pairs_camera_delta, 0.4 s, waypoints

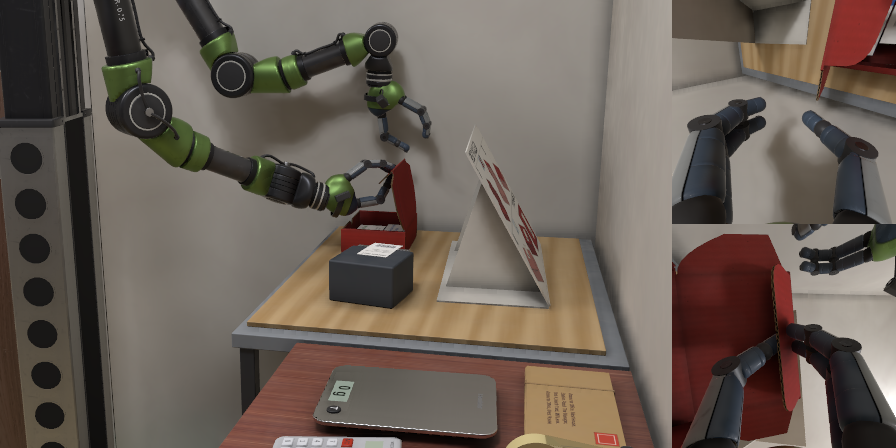R 114 -105 1738, 91 -39 13, -37 -92 -14, 2, tips 0 -7 143, 12 11 145, -12 15 149. L 180 -195 1841, 60 80 11, -77 53 36, 40, tips 0 29 146, 12 -28 146, -12 -28 147. Base. Camera 468, 0 -97 -23

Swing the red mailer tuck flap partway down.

R: position x=+1 y=+1 z=+0 rotation rx=+0.0 ry=+0.0 rz=+0.1 grip=-2 thumb thumb_x=+0 thumb_y=+1 thumb_z=-1 index index_x=+0 index_y=-4 index_z=-2 middle middle_x=+0 middle_y=-23 middle_z=-11 | L: position x=+1 y=+0 z=+0 grip=+1 thumb thumb_x=+0 thumb_y=+0 thumb_z=+0 index index_x=+0 index_y=+0 index_z=+0 middle middle_x=+0 middle_y=+0 middle_z=+0 | base forward=+0 left=+0 turn_left=+0.0
